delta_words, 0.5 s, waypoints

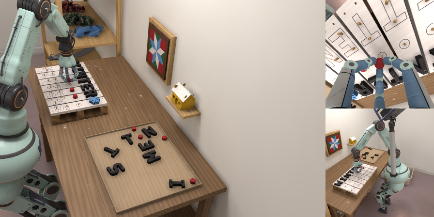R -433 960 1548, 0 100 -1, 58 1 81, 19, tips 0 -18 146, 14 8 146, -16 9 146. Base. Camera 1077, 6 58 81, 100 -9 0

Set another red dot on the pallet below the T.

R left 3 down 11 away 7 tipaway 0 close 15t500509496i490493495m510494494 B500500500
